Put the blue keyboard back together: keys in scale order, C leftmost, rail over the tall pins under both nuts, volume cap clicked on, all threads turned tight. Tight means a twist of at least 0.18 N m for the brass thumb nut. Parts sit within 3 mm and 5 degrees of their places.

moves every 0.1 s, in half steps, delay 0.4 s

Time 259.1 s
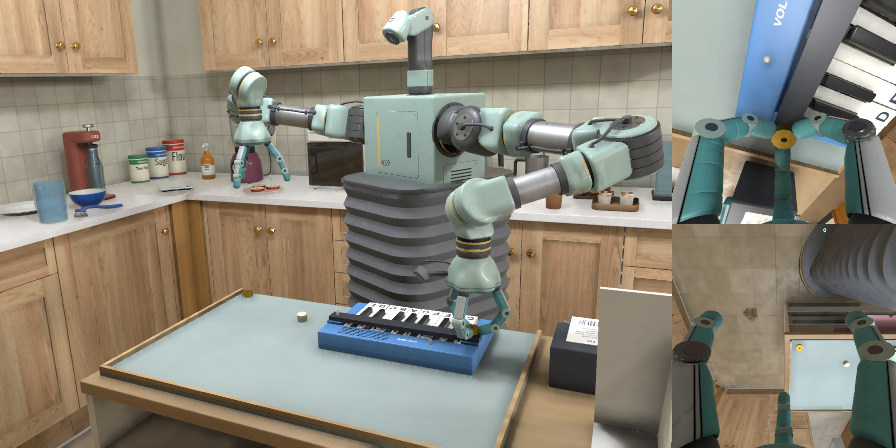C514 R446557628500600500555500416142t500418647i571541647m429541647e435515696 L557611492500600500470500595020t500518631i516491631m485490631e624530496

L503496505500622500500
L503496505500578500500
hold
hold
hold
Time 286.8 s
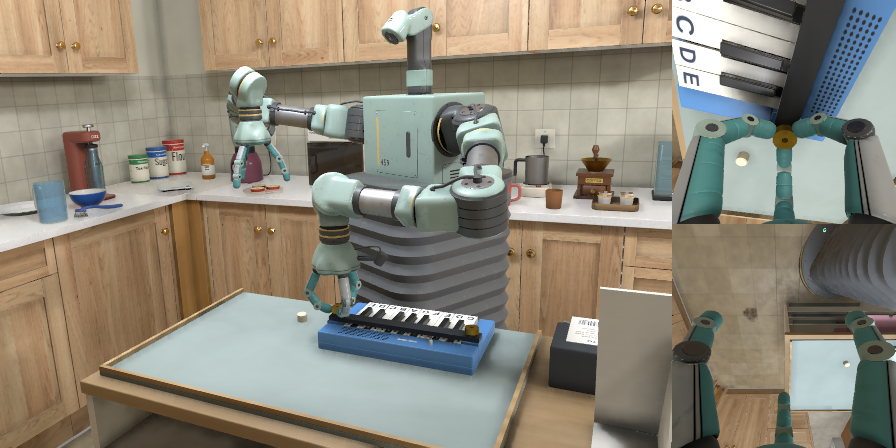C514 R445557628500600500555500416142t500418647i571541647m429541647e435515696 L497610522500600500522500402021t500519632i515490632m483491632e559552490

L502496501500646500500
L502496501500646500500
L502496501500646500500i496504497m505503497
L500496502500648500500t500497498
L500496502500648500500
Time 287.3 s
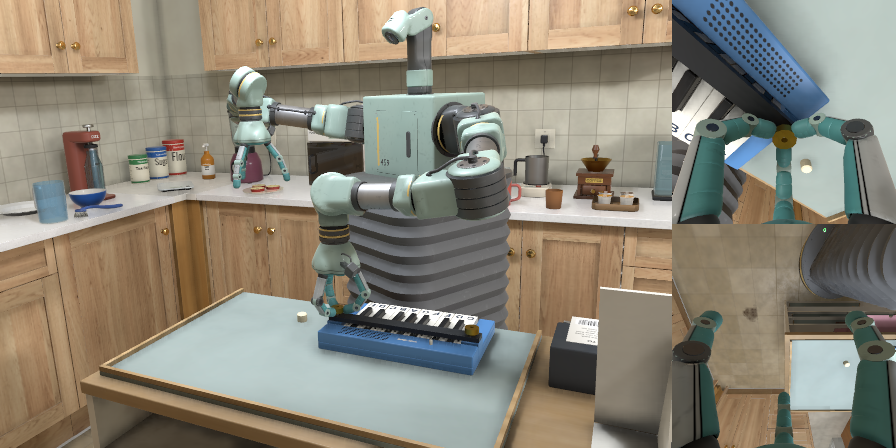C514 R445557628500600500555500416142t500418647i571541647m429541647e435515696 L497611522500600500427500432020t500518632i515491632m484491632e558544488

L500496502500648500500
L502496501500646500500
L502496501500646500500
L502496501500646500500
L503496503500648500500e484462502
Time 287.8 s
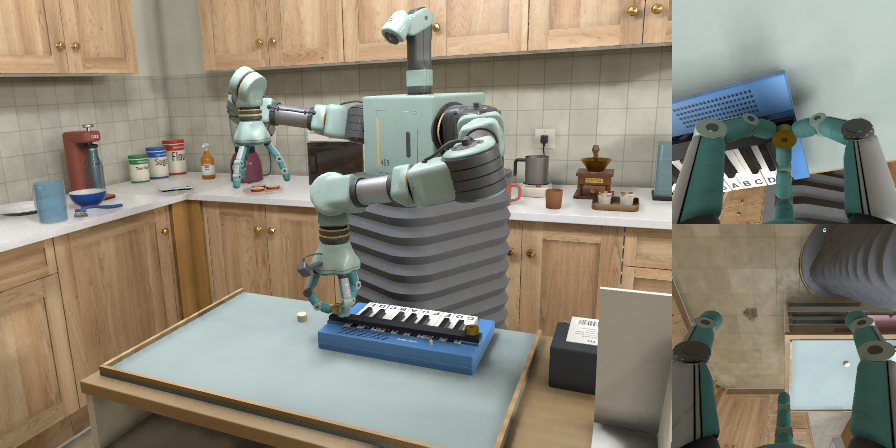C514 R445557628500600500555500416142t500418647i571541647m429541647e435515696 L497611522500600500404500529020t500518632i515491632m484491632e556536488

L503496503500648500500
L503496503500648500500
L502496501500646500500
L502494501500646500500
L502494501498646500500
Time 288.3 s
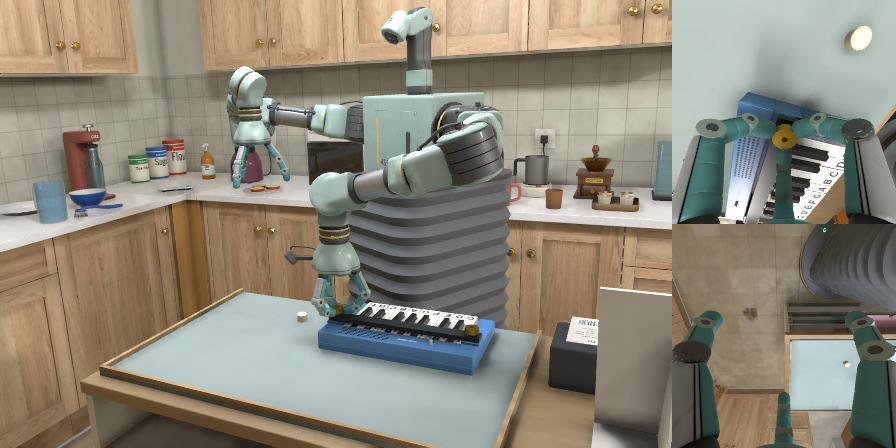C514 R445557628500600500555500416142t500418647i571541647m429541647e435515696 L496611522500600500476500597020t500518632i516491632m484491632e554529488

L502496501498648500500t500496498m504504497
L502496501498648500500
L504496501500648500500
L504494501500622500500
L504496501500578500500
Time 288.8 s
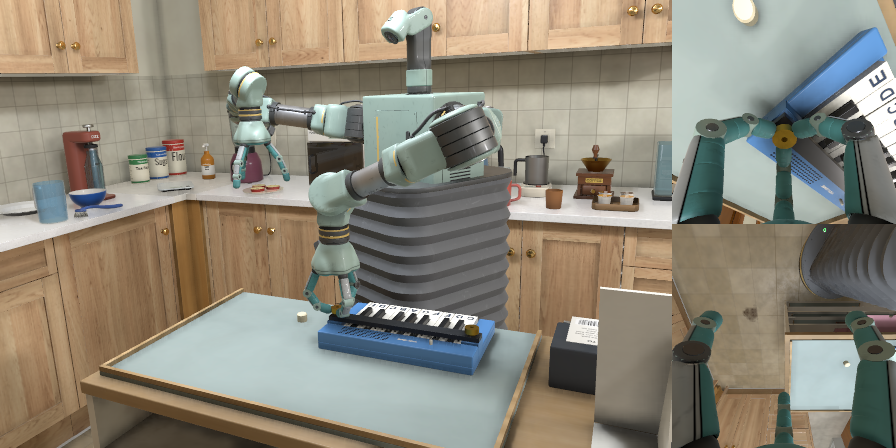C514 R445557628500600500555500416142t500418647i571541647m429541647e435515696 L496611522500600500571500570020t500518632i516491632m484491632e552522489

hold
hold
hold
hold
Lt500498499i497504498m503503498
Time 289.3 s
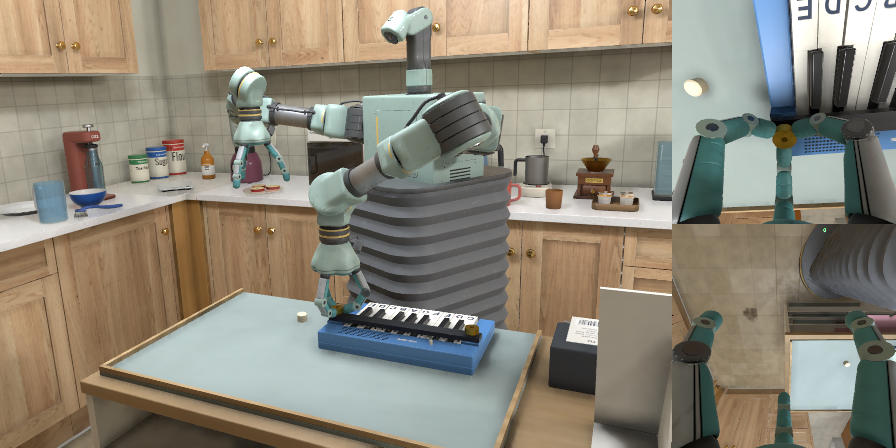C514 R445557628500600500555500416142t500418647i571541647m429541647e435515696 L496611522500600500600500494020t500518632i516491632m484491632e550517490

L502494500500490500500t500499499i499501499m501501499
L502494500500452500500t500501500i501500500m499500500
L502496500500408500500t500502500i502499500m498499500
L502496500500374500500t500503500i503498500m497499500
L502498501500360500500t500503500m497499500
L502498501500356500500
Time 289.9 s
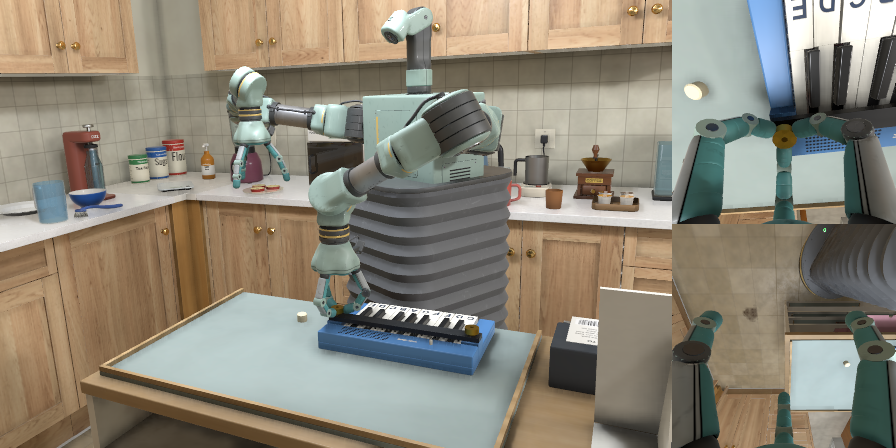C514 R445557628500600500555500416142t500418647i571541647m429541647e435515696 L496610522500600500600500494021t500519632i516490633m483491633e549517490

L502498501500354500500t500502500i502499500m499499500
L502498501500354500500
L502498500500354500500
L502498501500354500500
L502498500500354500500
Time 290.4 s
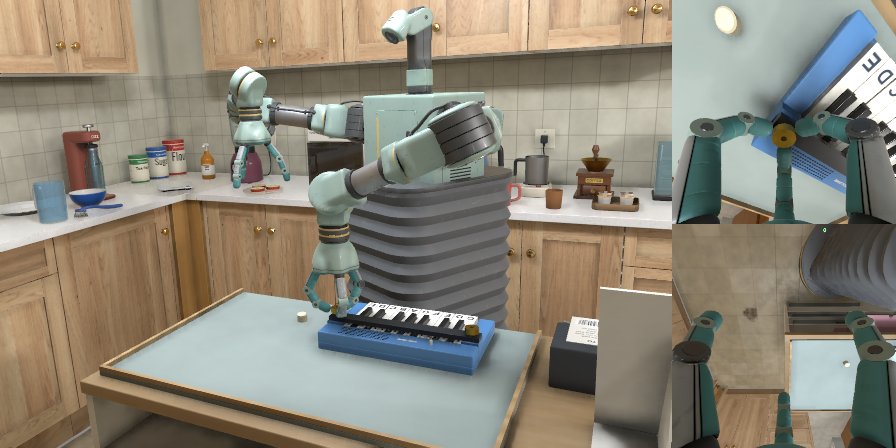C514 R445557628500600500555500416142t500418647i571541647m429541647e435515696 L497610522500600500568500573029t500522632i519489633m480489633e551521489

L502498501498354500500
L502498501498354500500
L502498501498354500500
L502498501500354502500e504530501
L502498501500354502500
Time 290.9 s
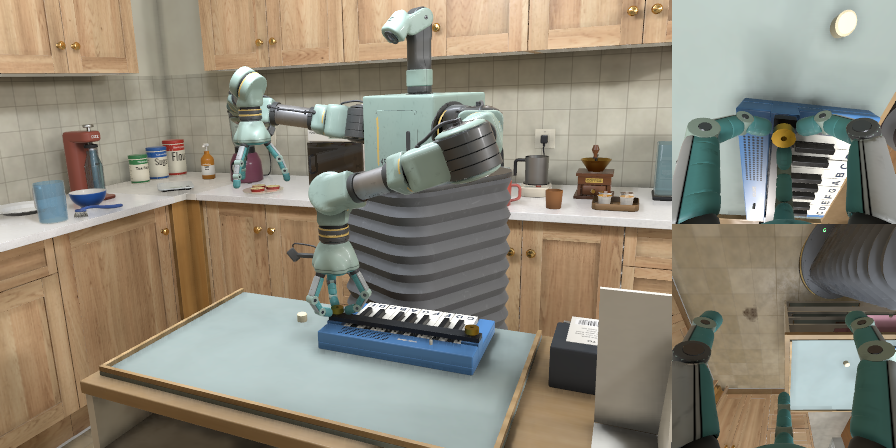C514 R445557628500600500555500416142t500418647i571541647m429541647e435515696 L496610522500600500473500596030t500523632i520488633m480489633e554528488

L502498500500354502500
L502496500500354500500
L502498501500354500500
L502498501500354500500
L502498501500354500500
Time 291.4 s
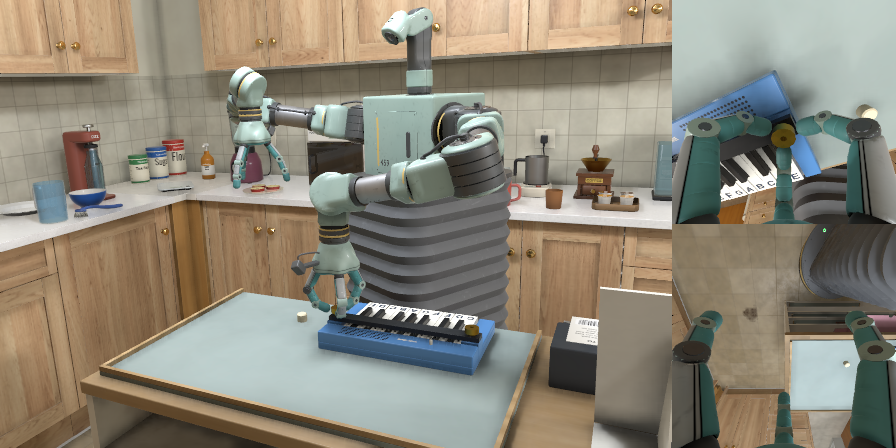C514 R445557628500600500555500416142t500418647i571541647m429541647e435515696 L497610522500600500403500526030t500523632i520488633m480489633e556534488

L502498501500354500500
L502498501500354500500
L502498501500354500500
L502498501500354500500
L502498501500354500500
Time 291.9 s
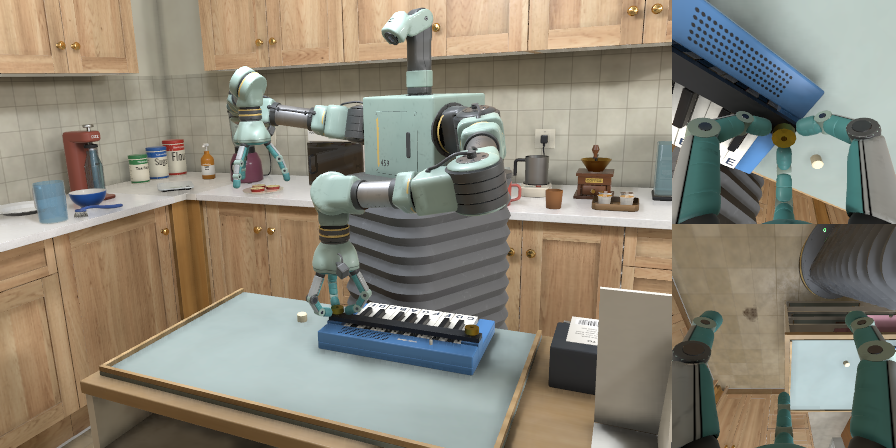C514 R445557628500600500555500416142t500418647i571541647m429541647e435515696 L497610522500600500428500430030t500523632i520488633m480489633e558542488

L502498501500354500500t500495500i496502500m504502500
L502498500500354500500t500494500i496503500m505503500
L502498500500362500500i496503500
L502498500500400500500t500500499i499501499m502501499
L502500500500452500500t500499498i496502497m504503496
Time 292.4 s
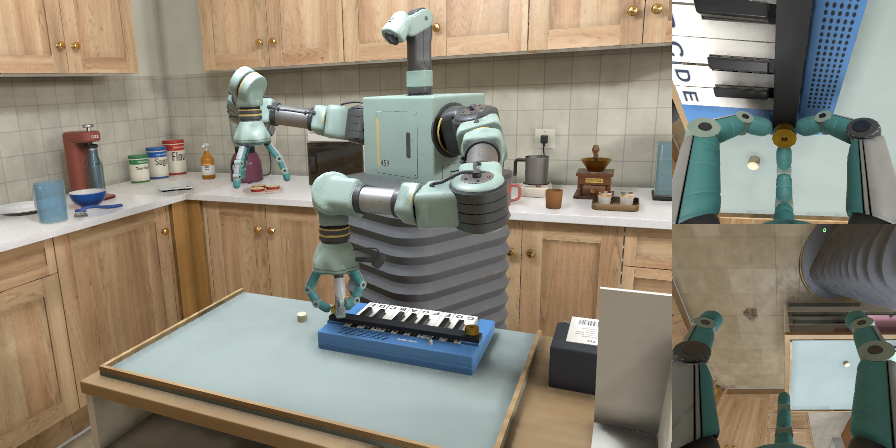C514 R445557628500600500555500416142t500418647i571541647m429541647e435515696 L497610522500600500523500403030t500523632i520488633m480489633e559550489

L502500500500526500500t500497497i493503495m506505495
L504500499500586500500t500496498
L504498499500626500500t500496498i494503497
L504496499500642502500m506504497
L502496500500648500500
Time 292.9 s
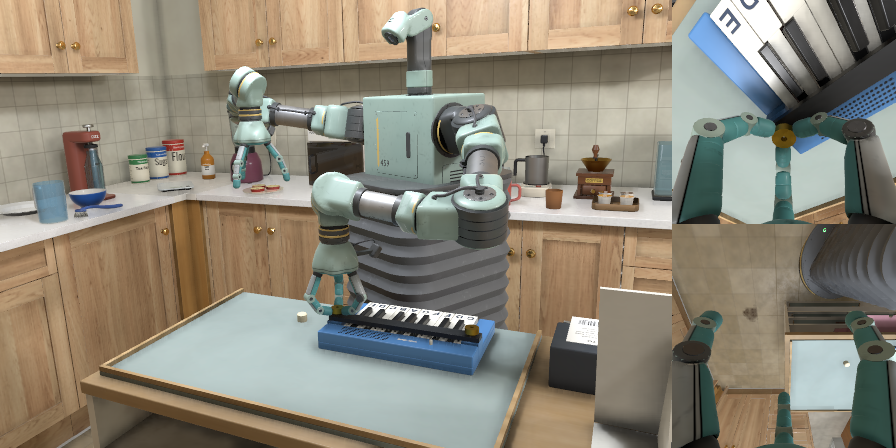C514 R445557628500600500555500416142t500418647i571541647m429541647e435515696 L496610522500600500582500442022t500519632i517491632m484490632e560556491

L502496500500648500500
L502498500500648500500
L502498500500646502500m506504496
L502498500500646502500
L502496500500646500500
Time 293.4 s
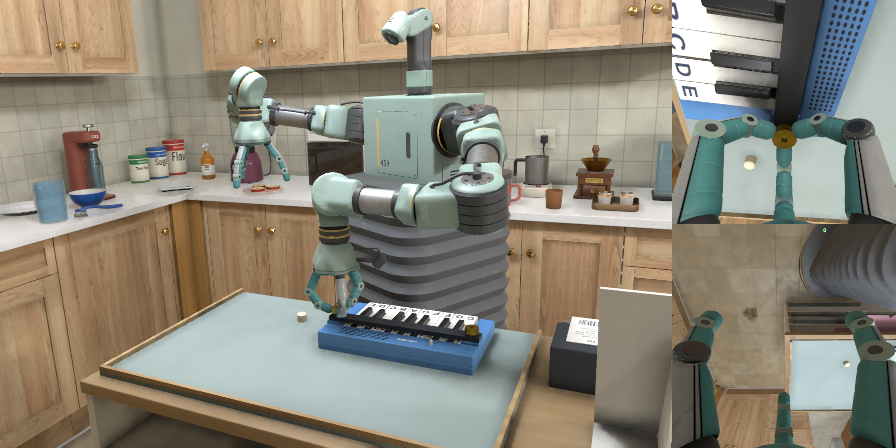C514 R445557628500600500555500416142t500418647i571541647m429541647e435515696 L497611522500600500508500400020t500518631i515490631m484491632e559550489

L502496500500648500500
L502496500500648500500
L502498500500648500500
L502496500500648500500i496505497
L502496500500646500500
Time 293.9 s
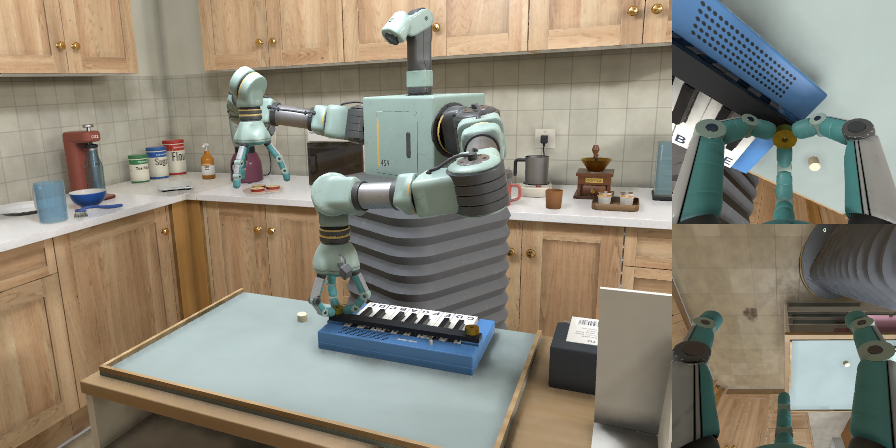C514 R445557628500600500555500416142t500418647i571541647m429541647e435515696 L497611522500600500418500442020t500518631i515490631m484491632e558542488

L502496501500646500500
L502498501500646500500e486460501
L502496501500648500500
L502496501500648500500
L502496501500648500500
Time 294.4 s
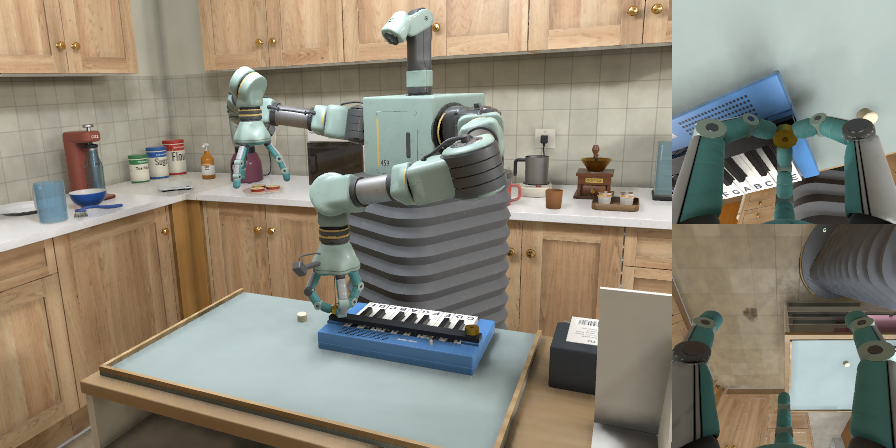C514 R445557628500600500555500416142t500418647i571541647m429541647e435515696 L497611522500600500409500541020t500519631i515491631m484492632e556535488

L502496501500646500500
L502496501500646500500
L502496501500646500500
L502496501500648500500
L504496501500648500500
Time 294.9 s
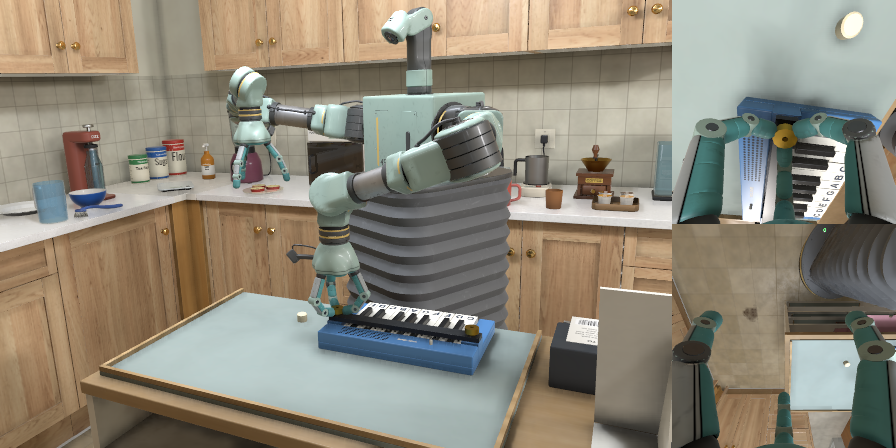C514 R445557628500600500555500416142t500418647i571541647m429541647e435515696 L497611522500600500489500599020t500519631i516491632m484492632e554527488

L504496501500648500500
L504496501500646500500
L504496501500638500500
L504496499500600500500
L504496499500556500500
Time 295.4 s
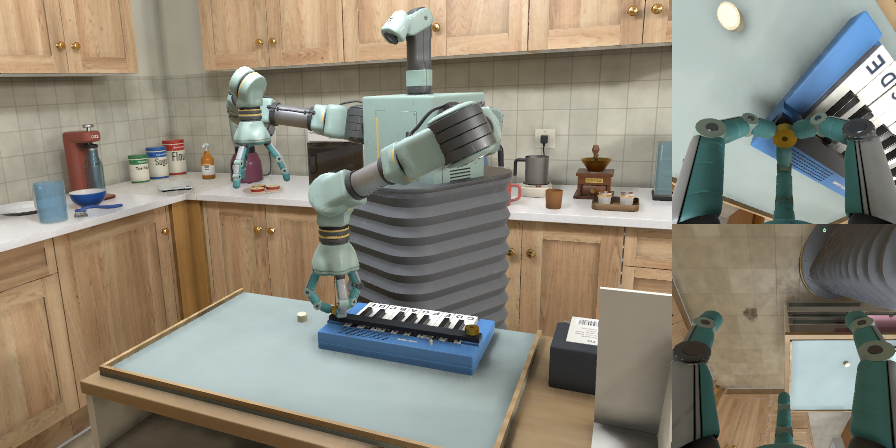C514 R445557628500600500555500416142t500418647i571541647m429541647e435515696 L496611522500600500580500560020t500519631i516491632m485491632e551521489

L504496499
hold
hold
hold
Lt500498499i498502498m503502498
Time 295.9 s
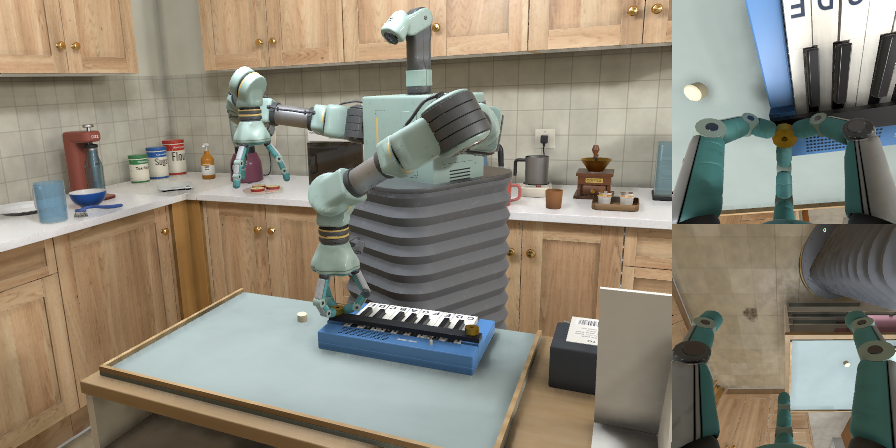C514 R445557628500600500555500416142t500418647i571541647m429541647e435515696 L496611522500600500599500489020t500519631i516491632m485491632e549517490

L504496499500490500500t500501500i499500500m501500500
L504496499500452500500t500502500i501499500m499499500
L504498499500408500500t500503500i502499500m497499500
L504498499500372500500t500503500i503499500
L502498501500358500500t500502500
L502498501498354500500i501499500
